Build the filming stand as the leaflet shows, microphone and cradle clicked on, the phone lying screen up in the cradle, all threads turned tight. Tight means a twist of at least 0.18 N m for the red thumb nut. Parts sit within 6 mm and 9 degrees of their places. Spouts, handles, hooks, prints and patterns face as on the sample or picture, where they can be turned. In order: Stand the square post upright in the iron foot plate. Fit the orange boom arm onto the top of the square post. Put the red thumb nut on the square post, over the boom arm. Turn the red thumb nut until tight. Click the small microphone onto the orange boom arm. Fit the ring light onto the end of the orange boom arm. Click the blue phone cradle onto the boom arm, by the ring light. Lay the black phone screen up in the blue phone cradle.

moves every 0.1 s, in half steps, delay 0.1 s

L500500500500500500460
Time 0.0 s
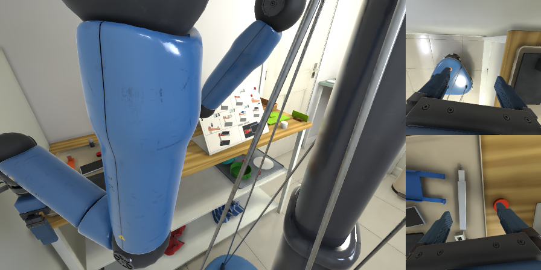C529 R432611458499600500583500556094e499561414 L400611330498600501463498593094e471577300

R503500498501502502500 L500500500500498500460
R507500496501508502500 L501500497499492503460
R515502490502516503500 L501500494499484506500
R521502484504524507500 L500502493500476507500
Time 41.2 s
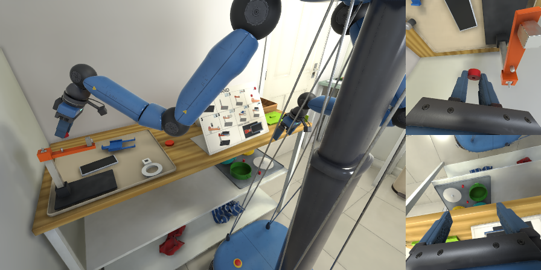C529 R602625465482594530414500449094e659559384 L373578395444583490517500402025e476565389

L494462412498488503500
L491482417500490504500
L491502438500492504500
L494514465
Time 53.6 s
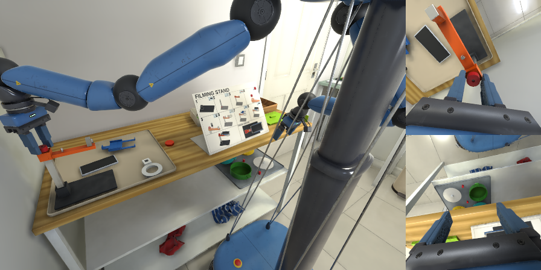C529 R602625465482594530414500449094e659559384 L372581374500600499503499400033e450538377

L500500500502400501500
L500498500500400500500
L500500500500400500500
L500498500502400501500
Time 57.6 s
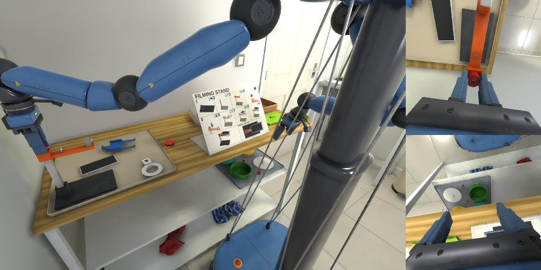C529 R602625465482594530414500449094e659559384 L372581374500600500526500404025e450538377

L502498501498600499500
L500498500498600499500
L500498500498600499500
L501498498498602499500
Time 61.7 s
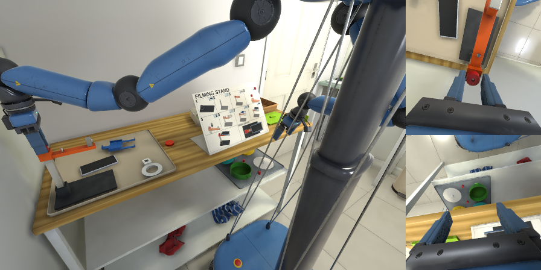C529 R602625465482594530414500449094e659559384 L372581374500600500564500423034e450538377

L500500500500400500500
L500500500502400501500
L500500500502400501500
L500498500500400500500
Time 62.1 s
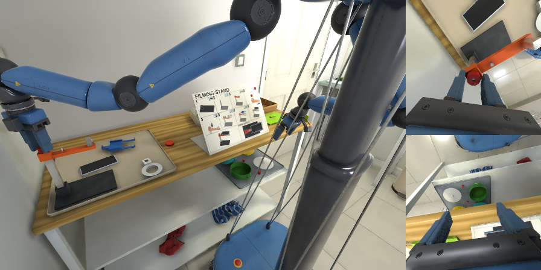C529 R602625465482594530414500449094e659559384 L372581374500600501600500498034e450538376

L500498500499400502500
L500500500499400502500
L502500501502400501500
L500498500502400501500
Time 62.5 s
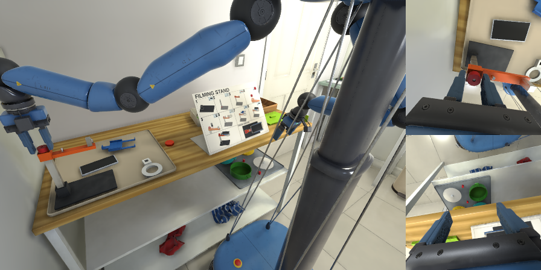C529 R602625465482594530414500449094e659559384 L372581374499600500580501560034e451538377

L500500500500404500500
L500500500500420500500
L500498500500440500500
L500498500500466500500
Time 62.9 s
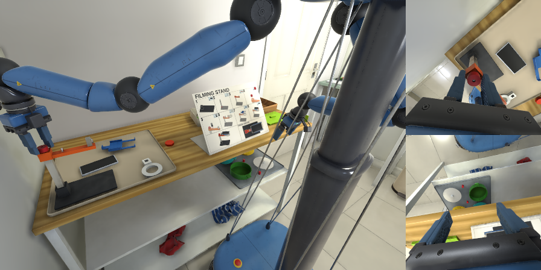C529 R602625465482594530414500449094e659559384 L372581374499600500523500597034e451538377

hold
hold
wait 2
L500500500
L500502500
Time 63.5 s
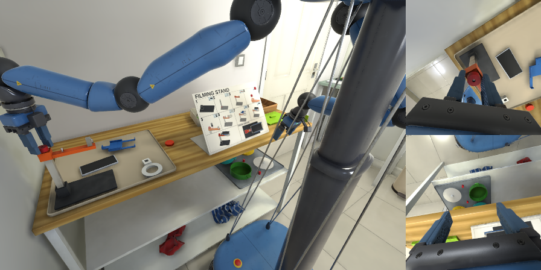C529 R602625465482594530414500449094e659559384 L372581374499600500518500598034e451538377

hold
hold
hold
L500498500500500500466
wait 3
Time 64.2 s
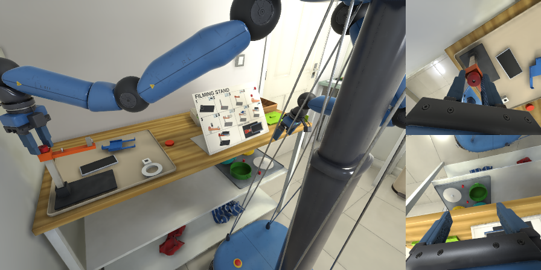C529 R602625465482594530414500449094e659559384 L372581374499600500518500598032e451538377

hold
hold
L502500501500512500500
L502500501500534500500
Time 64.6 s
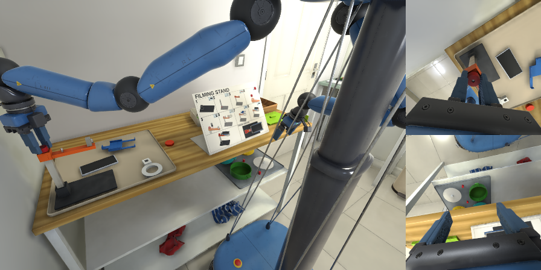C529 R602625465482594530414500449094e659559384 L372581374499600500518500598026e451538377

L500500500500560500500
L500500500500582500500
L500500500500596500500
L500500500500600500500
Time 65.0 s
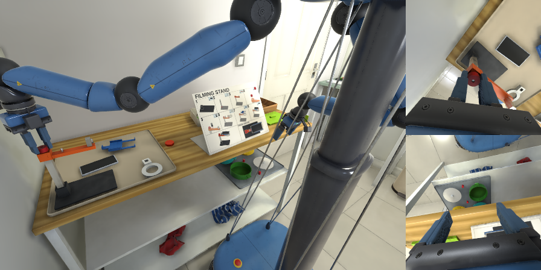C529 R602625465482594530414500449094e659559384 L372581374499600500564501577026e451538377

L500500500501600498500
L500500500501600498500
L502500501500600500500
L502500501498600499500
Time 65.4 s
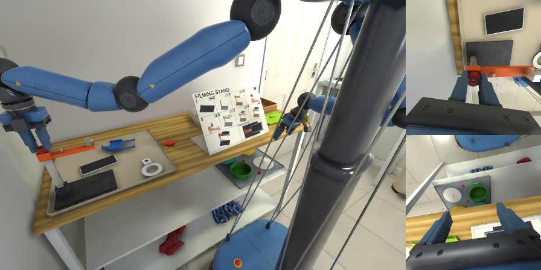C529 R602625465482594530414500449094e659559384 L372581374499600500599501511026e451538376

L502500501499600497500
L502500501499600497500
L503500499499600497500
L503500499499600497500
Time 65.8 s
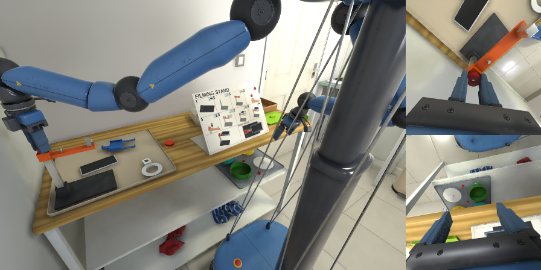C529 R602625465482594530414500449094e659559384 L372581374499600500580500440026e451538377

L503498499499600497500
L503498499499600497500
L502498501499600497500
L502498501499600497500
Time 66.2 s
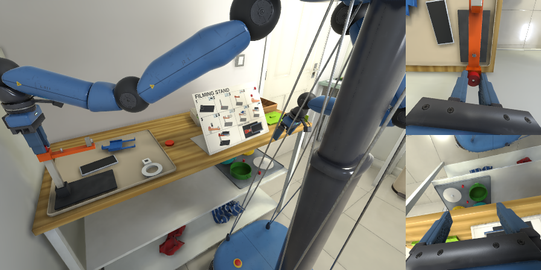C529 R602625465482594530414500449094e659559384 L372581374499600500526500403026e451538377

L503498499497600496500
L503498499498600499500
L503498499498600499500
L501498498497600498500
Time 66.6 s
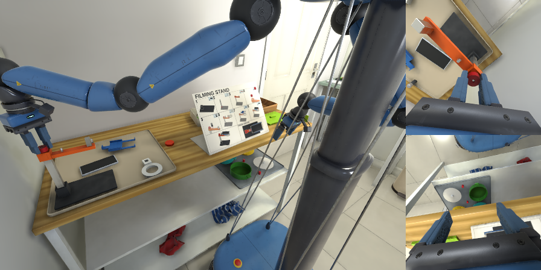C529 R602625465482594530414500449094e659559384 L372581374499600500444499417026e451538377

L500498500497600498500
L501498498498600499500
L501498498498600499500
L501498498498600499500
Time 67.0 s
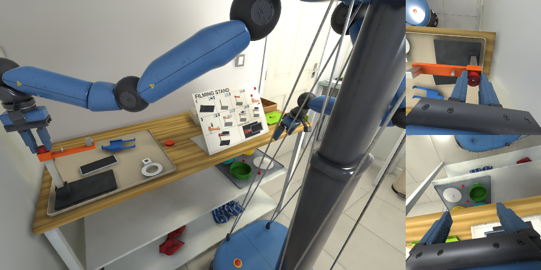C529 R602625465482594530414500449094e659559384 L372581374499600499405499469026e451538377

L500498500498590499500
L500498500498572499500
L500498500498546499500
L501498498499520502500
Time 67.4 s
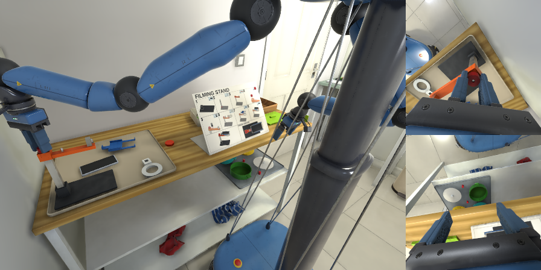C529 R602625465482594530414500449094e659559384 L372581374499600499407500538026e451538377

hold
hold
L500498500498500499500
hold
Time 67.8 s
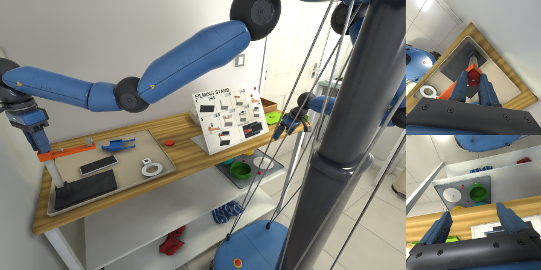C529 R602625465482594530414500449094e659559384 L372581374499600500409499542026e451538377

hold
hold
L501498498499500502510
L501498498499500502508
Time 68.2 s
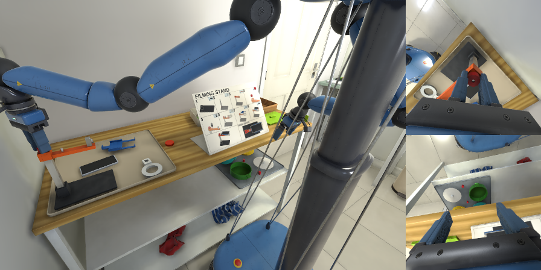C529 R602625465482594530414500449094e659559384 L372581374499600499409499542026e451538377

hold
hold
L502500501498488499500
L502500501500466500500
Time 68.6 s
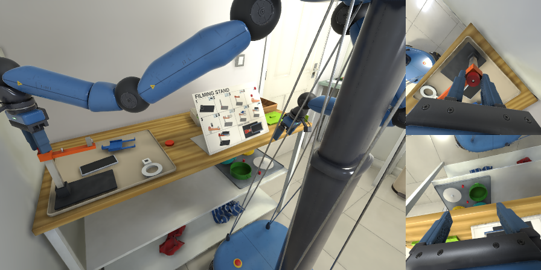C529 R602625465482594530414500449094e659559384 L372581373499600499409499541034e451539377

L499500502500440500500
L500500500500416500500
L500498500502404501500
L500500500502400501500
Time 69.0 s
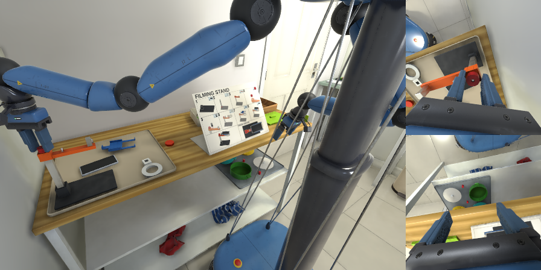C529 R602625465482594530414500449094e659559384 L372581374499600499402499482034e451538377

L500500500500400500500
L502500501500400500500
L502500501502400501500
L500500500502402501500
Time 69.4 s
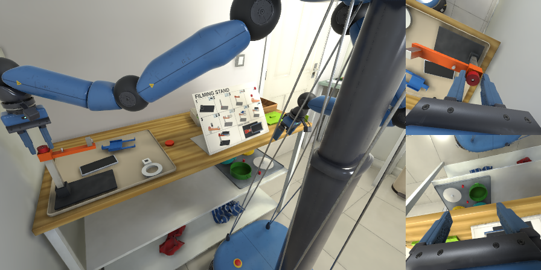C529 R602625465482594530414500449094e659559384 L372581374500600499441499419034e450538377

L501498498500400500500
L501498498500400500500
L500500500500400500500
L500500500502400501500
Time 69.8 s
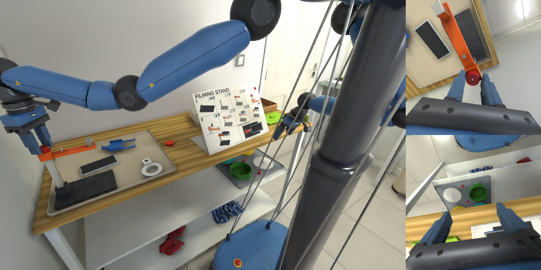C529 R602625465482594530414500449094e659559384 L372581374501600499512499401034e450537377

L502500501502400501500
L502500501500400500500
L500500500500400500500
L500498500499400502500
